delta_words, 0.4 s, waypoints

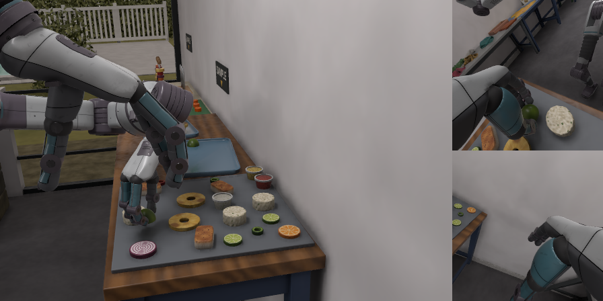R -139 184 466, 1 100 0, 100 -1 9, 119, tips 21 -14 152, 30 130 154, 6 130 155. L -196 437 862, -1 100 0, 34 1 94, 33, tips 21 -30 153, 33 -83 154, 9 -84 154. Camera 496, -1 33 94, 100 3 0

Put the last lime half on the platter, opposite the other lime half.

R right 0t500500500i500500500 L right 2 up 51 away 9 ccw 12 close 15t500496500i500502500m500502499
